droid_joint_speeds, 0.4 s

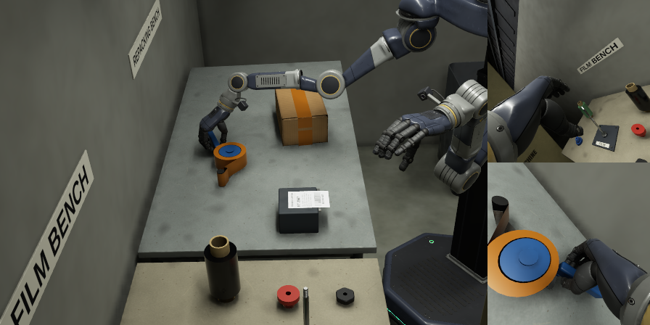R joints 29 63 26 26 2 -56 -37, 656 -527 32, 3 6 -100, 98 -18 2, 23, tips 11 22 124, 20 60 124, 5 60 125, -12 59 120, -29 59 109. L joints -6 48 20 112 4 -79 -17, 599 252 378, 69 3 -72, -72 1 -69, 84, tips 15 3 124, 21 -96 126, 4 -96 125, -13 -97 122, -27 -96 106. Torso joints 548. Base. Camera 1378 1042 1113, -39 -73 -56, -86 51 -8

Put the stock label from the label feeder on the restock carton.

[0.00, 0.00, 0.00, 0.00, 0.00, 0.00, 0.00, 0.47, 0.010, -0.023, 0.001, 0.003, 0.039, 0.004, 0.000, 0.043, 0.001, 0.000, 0.045, 0.003, 0.002, 0.048, 0.001, 0.00, 0.00, 0.00, 0.00, 0.00, 0.00, 0.00, 0.13, 0.000, 0.000, 0.000, 0.000, 0.000, 0.000, 0.000, 0.000, 0.000, 0.000, 0.000, 0.000, 0.000, 0.000, 0.000, 0.000, 0.000, 0.000, 0.000]
